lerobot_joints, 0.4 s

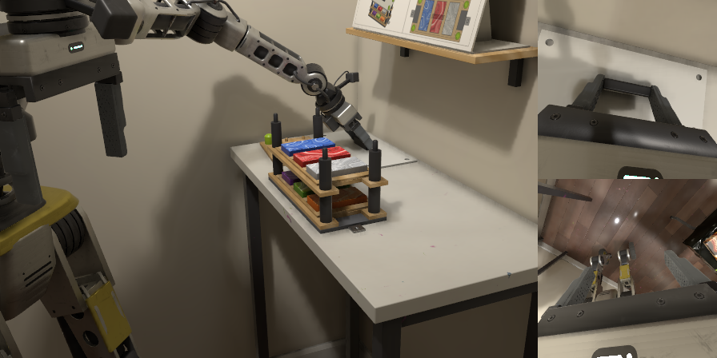R joints 114 56 -93 122 -69 97 -114, 348 -205 295, 0 0 -100, 0 -100 0, 110. L joints 56 80 -96 54 -83 19 -161, 398 741 25, 47 39 -79, 64 -76 0, 70. Torso joints 452. Base. Camera 701 -591 465, -36 86 -37, 93 37 -5
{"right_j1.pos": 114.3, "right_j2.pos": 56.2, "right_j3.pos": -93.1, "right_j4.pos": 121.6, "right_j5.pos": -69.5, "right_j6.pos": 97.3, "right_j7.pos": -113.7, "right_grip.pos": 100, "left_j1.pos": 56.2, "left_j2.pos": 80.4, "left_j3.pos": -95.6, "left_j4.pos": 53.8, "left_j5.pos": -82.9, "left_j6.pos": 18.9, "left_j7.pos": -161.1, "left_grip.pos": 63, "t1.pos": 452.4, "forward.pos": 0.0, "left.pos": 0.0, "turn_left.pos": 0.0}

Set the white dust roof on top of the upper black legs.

{"right_j1.pos": 114.3, "right_j2.pos": 56.4, "right_j3.pos": -93.1, "right_j4.pos": 121.7, "right_j5.pos": -69.5, "right_j6.pos": 97.3, "right_j7.pos": -113.7, "right_grip.pos": 100, "left_j1.pos": 57.5, "left_j2.pos": 81.8, "left_j3.pos": -95.4, "left_j4.pos": 55.7, "left_j5.pos": -85.4, "left_j6.pos": 20.2, "left_j7.pos": -159.3, "left_grip.pos": 55, "t1.pos": 452.5, "forward.pos": 0.0, "left.pos": 0.0, "turn_left.pos": 0.0}
